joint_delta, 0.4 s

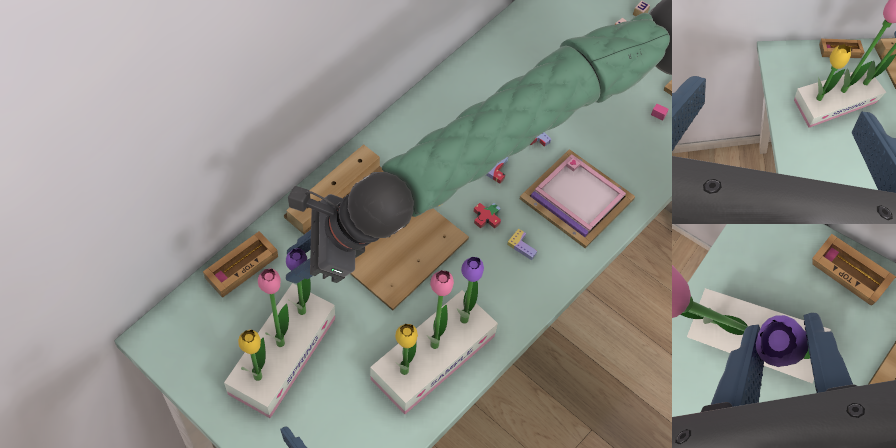R joints 112 5 -96 96 -94 55 43, 700 348 1009, 36 47 -81, 81 -58 2, 31. L joints 3 58 58 138 -101 99 13, 459 577 1106, 86 -6 -50, -11 -99 -7, 110. Torso joints 475. Base. Camera 23 700 2390, 43 -27 -86, -57 -82 -3

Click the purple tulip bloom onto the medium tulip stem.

R495495489497498495500488 L500501497497499498499500 T499 B500500500
